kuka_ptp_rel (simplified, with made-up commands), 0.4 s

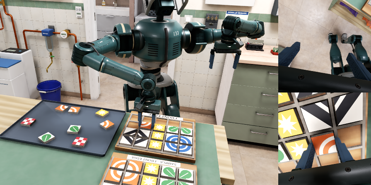R joints 95 43 -110 108 -92 73 92, 430 -181 37, 1 -1 -100, -46 -89 1, 47. L joints 117 65 -90 128 -66 102 -126, 320 241 244, 0 1 -100, -22 -98 0, 110. Torso joints 403. Base. Camera 1247 -456 640, -85 25 -46, 26 96 3

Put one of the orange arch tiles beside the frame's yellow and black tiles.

R: PTP_REL {A1 -0.11, A2 -0.01, A3 -0.06, A4 -0.03, A5 -0.11, A6 -0.10, A7 0.01}
R: GRIP(57.0)
